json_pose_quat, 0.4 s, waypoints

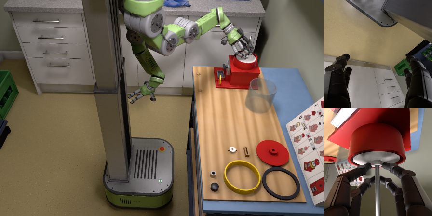R 583 165 1039, 68 -40 -61, 51 86 1, 23, tips 18 -21 146, 18 17 147, -18 6 146, -18 -8 146. L -2 258 611, -44 24 -87, -80 -55 25, 126, tips 18 74 147, 18 -74 147, -18 -74 147, -18 74 147. Base. Camera 176 -1187 1939, -2 71 -70, 100 4 1
{"right": {"position": [0.583, 0.165, 1.039], "rotation": [0.428, 0.240, 0.864, -0.115], "gripper": 0.023, "thumb": [0.018, -0.021, 0.146], "index": [0.018, 0.017, 0.147], "middle": [-0.018, 0.006, 0.146], "ring": [-0.018, -0.008, 0.146]}, "left": {"position": [-0.002, 0.258, 0.611], "rotation": [0.003, 0.841, -0.476, -0.258], "gripper": 0.126, "thumb": [0.018, 0.074, 0.147], "index": [0.018, -0.074, 0.147], "middle": [-0.018, -0.074, 0.147], "ring": [-0.018, 0.074, 0.147]}, "base": [0.000, 0.000, 0.000]}

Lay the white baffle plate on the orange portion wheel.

{"right": {"position": [0.584, 0.165, 1.039], "gripper": 0.040, "thumb": [0.018, -0.032, 0.146], "index": [0.018, 0.028, 0.146], "middle": [-0.018, 0.024, 0.146], "ring": [-0.018, -0.026, 0.146]}}
